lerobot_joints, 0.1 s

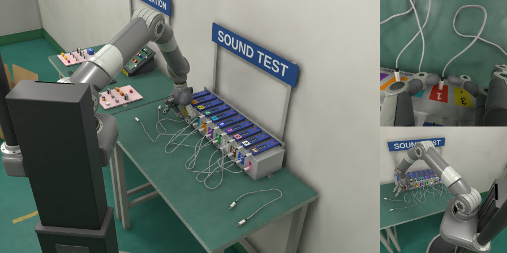R joints 30 64 9 79 -35 44 -63, 634 -283 844, -2 -10 -99, 71 70 -8, 16, tips 0 -21 158, 30 118 163, 0 18 160, -30 121 160. Torso joints 888. Base. Camera -973 -443 1912, 82 7 -57, 9 -100 1
{"j1.pos": 29.9, "j2.pos": 64.2, "j3.pos": 9.3, "j4.pos": 79.3, "j5.pos": -34.8, "j6.pos": 43.6, "j7.pos": -63.2, "grip.pos": 11, "thumb_x.pos": 0.0, "thumb_y.pos": -21.2, "thumb_z.pos": 158.1, "index_x.pos": 30.3, "index_y.pos": 118.1, "index_z.pos": 162.7, "middle_x.pos": 0.0, "middle_y.pos": 18.3, "middle_z.pos": 160.0, "ring_x.pos": -30.3, "ring_y.pos": 121.3, "ring_z.pos": 160.1, "t1.pos": 888.3, "forward.pos": 0.0, "left.pos": 0.0, "turn_left.pos": 0.0}

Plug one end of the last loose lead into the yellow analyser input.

{"j1.pos": 29.9, "j2.pos": 64.1, "j3.pos": 9.3, "j4.pos": 79.5, "j5.pos": -34.8, "j6.pos": 43.5, "j7.pos": -63.2, "grip.pos": 11, "thumb_x.pos": 0.0, "thumb_y.pos": -21.7, "thumb_z.pos": 158.2, "index_x.pos": 30.3, "index_y.pos": 124.1, "index_z.pos": 156.7, "middle_x.pos": 0.0, "middle_y.pos": 18.4, "middle_z.pos": 160.0, "ring_x.pos": -30.3, "ring_y.pos": 124.6, "ring_z.pos": 157.6, "t1.pos": 888.4, "forward.pos": 0.0, "left.pos": 0.0, "turn_left.pos": 0.0}
